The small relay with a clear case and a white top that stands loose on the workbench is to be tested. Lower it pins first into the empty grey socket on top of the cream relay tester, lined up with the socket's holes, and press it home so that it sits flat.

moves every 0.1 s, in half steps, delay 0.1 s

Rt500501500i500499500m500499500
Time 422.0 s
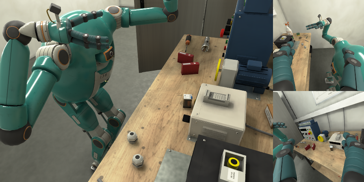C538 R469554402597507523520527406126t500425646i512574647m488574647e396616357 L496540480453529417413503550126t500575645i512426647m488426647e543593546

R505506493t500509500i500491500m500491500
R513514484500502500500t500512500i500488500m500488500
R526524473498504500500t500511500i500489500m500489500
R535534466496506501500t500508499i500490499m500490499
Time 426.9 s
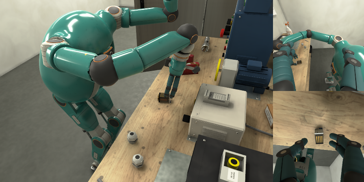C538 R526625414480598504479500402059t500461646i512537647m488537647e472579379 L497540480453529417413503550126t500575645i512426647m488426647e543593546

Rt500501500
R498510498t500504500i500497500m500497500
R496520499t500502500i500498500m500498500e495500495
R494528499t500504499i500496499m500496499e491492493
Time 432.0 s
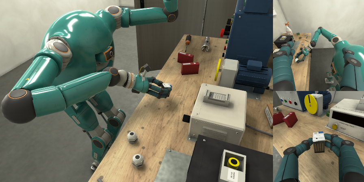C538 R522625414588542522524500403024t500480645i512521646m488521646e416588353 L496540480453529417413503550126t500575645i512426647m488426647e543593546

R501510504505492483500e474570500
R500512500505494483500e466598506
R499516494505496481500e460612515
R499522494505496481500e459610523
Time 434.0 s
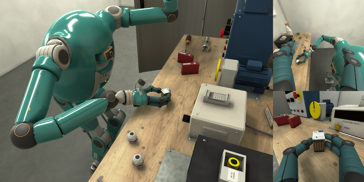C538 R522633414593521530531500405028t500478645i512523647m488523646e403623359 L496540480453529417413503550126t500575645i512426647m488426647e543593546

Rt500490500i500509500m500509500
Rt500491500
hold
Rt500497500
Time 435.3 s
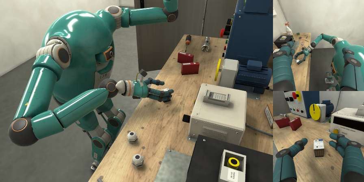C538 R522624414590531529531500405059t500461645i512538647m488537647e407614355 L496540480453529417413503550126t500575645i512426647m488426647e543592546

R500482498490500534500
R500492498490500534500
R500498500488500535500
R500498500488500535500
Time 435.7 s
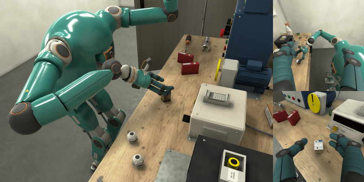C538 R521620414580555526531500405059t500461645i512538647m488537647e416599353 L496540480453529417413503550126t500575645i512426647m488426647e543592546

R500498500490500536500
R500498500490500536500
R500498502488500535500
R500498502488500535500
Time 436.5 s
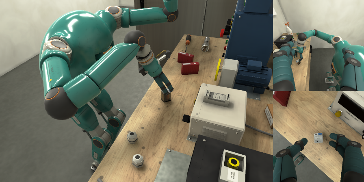C538 R520620414541590513531500405059t500461645i512538647m488537647e443591359 L496540480453529417413503550126t500575645i512426647m488426647e543592546

R502498502494500515500
R502500500495500509500
hold
R500500500500500502500
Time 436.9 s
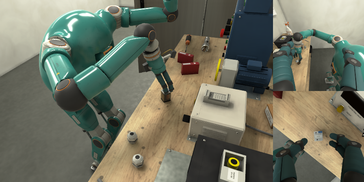C538 R520620414529595509531500405059t500461645i512538647m488537647e449587362 L496540480453529417413503550126t500575645i512426647m488426647e543593546

hold
hold
R502512502
R505526503500498500500t500509499i500493499m500493499
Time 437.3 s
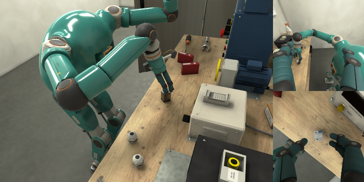C538 R520620414528596509531500405059t500461645i512538647m488537647e450587362 L496540480453529417413503550126t500575645i512426647m488426647e543593546

R507536505500496500500t500503500i500497500m500497500
R509538505t500505500i500495500m500495500
R509530505500498500500t500509499i500493499m500493499
R507522503t500528491i500478495m500478495
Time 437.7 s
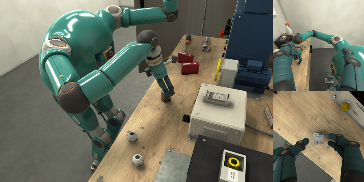C538 R521627415527596510533500406051t500466645i512534646m488533646e450591362 L496540480453529417413503550126t500575645i512426647m488426647e543593546

R504512501t500507499i500495499m500495499
Rt500492503i500505502m500505502
Rt500486504i500509503m500510503
Rt500514496i500489498m500489498
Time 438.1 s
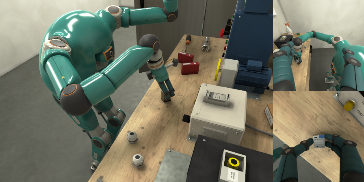C538 R522630415527596510533500406032t500476644i512525645m488525645e451592363 L496540480453529417413503550126t500575645i512426647m488426647e543592546

Rt500537483i500470490m500470490
Rt500504500i500495500m500495500
Rt500503500i500496499m500496499
Rt500522490i500481493m500481493
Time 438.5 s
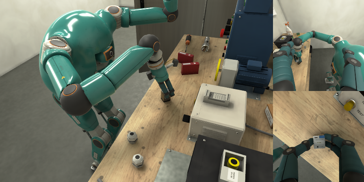C538 R522630415527596510533500406024t500481643i512522645m488522646e451592362 L496540480453529417413503550126t500575645i512426647m488426647e543593546

Rt500539476i500468485m500468485
Rt500541472i500466483m500466483
Ri500465483m500465483
Rm500464482
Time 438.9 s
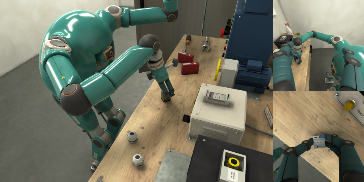C538 R522630415527596510533500406022t500482643i512521645m488521645e451592362 L497540480453529417413503550126t500575645i512426647m488426647e543593546

Ri500464482
hold
R500490500
R502476500
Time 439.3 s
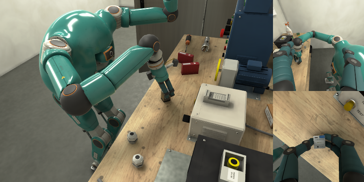C538 R522630415527596510533500406021t500483643i512521645m488521645e451592362 L496540480453529417413503550126t500575645i512426647m488426647e543593546

R504456499500504500500
R506440497500508500500
R507424495498516500500
R512414490498526500500
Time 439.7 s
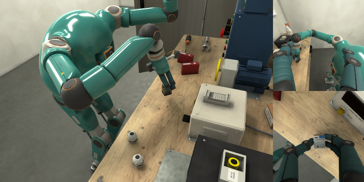C538 R523619414528596508529500404021t500483643i512521645m488521645e452588363 L496540480453529417413503550126t500575645i512426647m488426647e543592546

R520410484498532500500
R527414477498534500500
R535426470498534500500e518442523
R544440462498536500500e517440526
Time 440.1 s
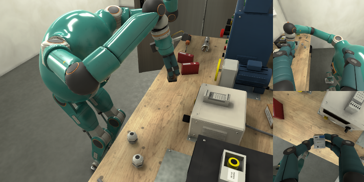C538 R528600410528596500505499400021t500483643i512521645m488521645e458578368 L496540480453529417413503550126t500575645i512426647m488426647e543592546

R553452454498536500500e525458530
R562466447496536501500e530470533
R565482442496534501500e537482536
R567492442498532498500
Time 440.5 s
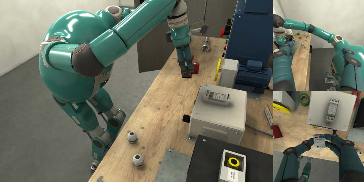C538 R540590399526596492478497402021t500483643i512521645m488521645e463567374 L496540480453529417413503550126t500575645i512426647m488426647e543593546

R564506445498528498500
R553516453498520498500
R539522465498512498500
R527522477498506498500
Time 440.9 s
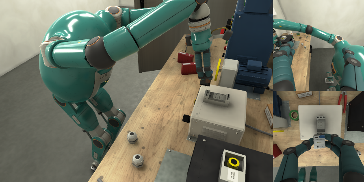C538 R553592388524596486460497408021t500483643i512521645m488521645e471566382 L497540480453529417413503550126t500575645i512426647m488426647e543592546

R514514487498502498500
hold
hold
R500500500
hold
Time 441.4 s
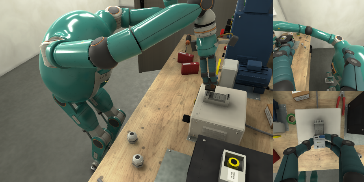C538 R555594386524596485459496409021t500483643i512521645m488521645e473567384 L496540480453529417413503550126t500575645i512426647m488426647e543592546

R506502497
R513502494
R519502491500502500500
R524506488
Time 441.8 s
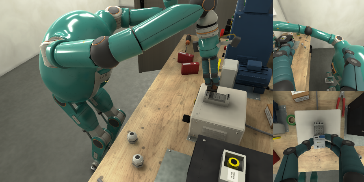C538 R557594385524596485458496409021t500483643i512521645m488521645e474567385 L496540480453529417413503550126t500575645i512426647m488426647e543593546

R524510486500502498500
R520512488
R513512492
R506510497
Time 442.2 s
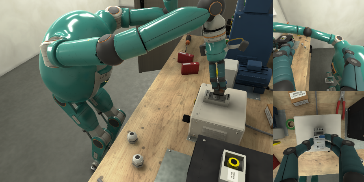C538 R562597382525596485457497410021t500483643i512521645m488521645e477568390 L496540479453529417413503550126t500575645i512426647m488426647e543592546

R500510500
R500508500
R500508500
R500510500
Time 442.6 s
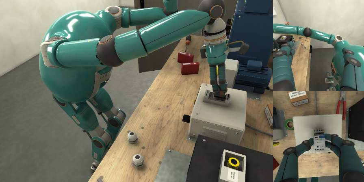C538 R562599382525596484457497410021t500483643i512521645m488521645e478569389 L496540480453529417413503550126t500575645i512426647m488426647e543592546

R500510500
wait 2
R500506500
R498504498
hold
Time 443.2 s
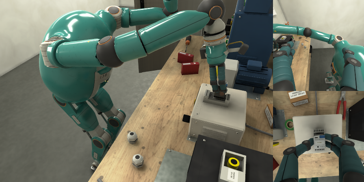C538 R562599382525595484457497410021t500483643i512521645m488521645e477569389 L496540480453529417413503550126t500575645i512426647m488426647e543593546

R498504498
R500500500
R502500502
R502502502
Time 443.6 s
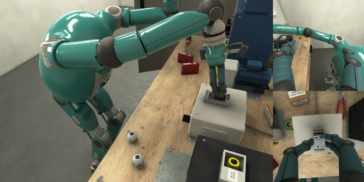C538 R562599382525596485457497410021t500483643i512521645m488521645e477569389 L496540480453529417413503550126t500575645i512426647m488426647e543592546

R500502500
hold
R500502500t500538475
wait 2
R500510500
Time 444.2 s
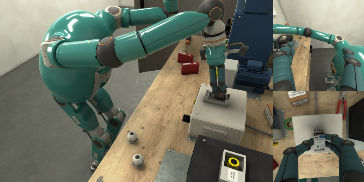C538 R562600382525596484457497410021t500483643i512521645m488521645e477570389 L496540480453529417413503550126t500575645i512426647m488426647e543592546

R500516500
R500522500
R500526500
R502530500t500539473
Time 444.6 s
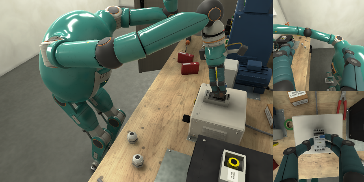C538 R562600382526595484457497410021t500483643i512521645m488521645e477570388 L496540480453529417413503550126t500575645i512426647m488426647e543593546

hold
R502528500501500504500
hold
R500518500
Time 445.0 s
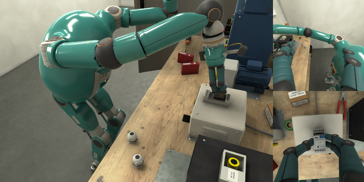C538 R562600382526595484457496410021t500483642i512521645m488521645e477570388 L496540480453529417413503550126t500575645i512426647m488426647e543593546

R500510500
R500502500
R500496500
R500496500
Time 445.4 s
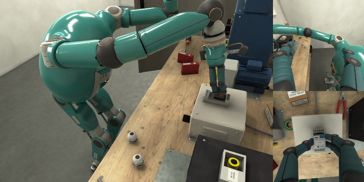C538 R562600382525595484457496410021t500483642i512521645m488521645e477570389 L497540480453529417413503550126t500575645i512426647m488426647e543593546

hold
hold
Rt500522489i500480493m500480493
R500498500t500501500i500499500m500499500
Rt500499500i500501500m500501500
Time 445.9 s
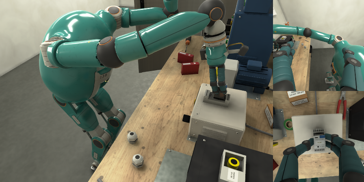C538 R562600382525596484457496410022t500482643i512522646m488522646e477570389 L496540480453529417413503550126t500575645i512426647m488426647e543592546

Rt500498500i500502500m500502500
R500492500t500497500i500503500m500503500
R498482502t500491501i500508500m500508500
R492468503t500480501i500516500m500516500
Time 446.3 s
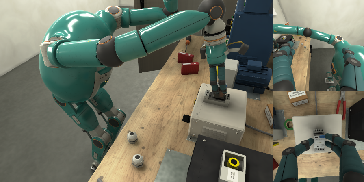C538 R562598382525596484457496410029t500479643i512525646m488525646e477569389 L497540480453529417413503550126t500575645i512426647m488426647e543592546

R485456505t500474502i500523500m500523500
R471446509t500475501i500522500m500522500
R460444515
R456450516t500492500
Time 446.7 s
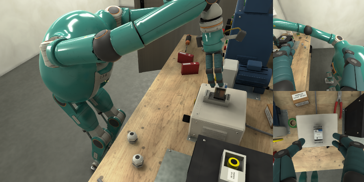C538 R557588384525595484457496410081t500451645i512549647m488548647e476564389 L497540480453529417413503550126t500575645i512426647m488426647e543592546

R458462515
R466476512
R477486508t500499500
R489492504
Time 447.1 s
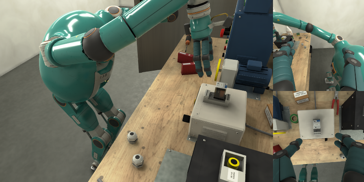C538 R549580386525595484457496410089t500446645i512553646m488553646e470561384 L496540480453529417413503550126t500575645i512426647m488426647e543593546

hold
hold
hold
hold
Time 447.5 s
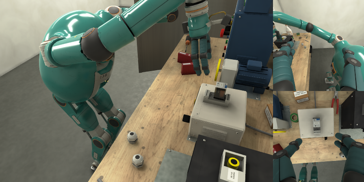C538 R548580387525596484457496410090t500446645i512553646m488553646e469560383 L496540480453529417413503550126t500575645i512426647m488426647e543593546

hold
hold
hold
hold
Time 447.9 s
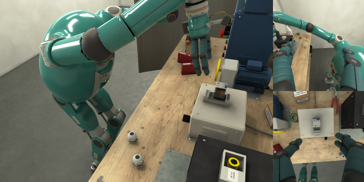C538 R548580387525596484457496410090t500446645i512553646m488553646e469560383 L496540480453529417413503550126t500575645i512426647m488426647e543592546

hold
hold
hold
hold
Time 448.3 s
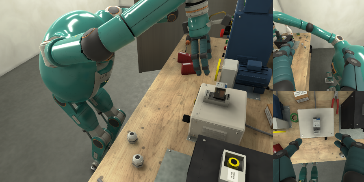C538 R548580387525596484457496410090t500446645i512553646m488553646e469560383 L496540480453529417413503550126t500575645i512426647m488426647e543592546

done
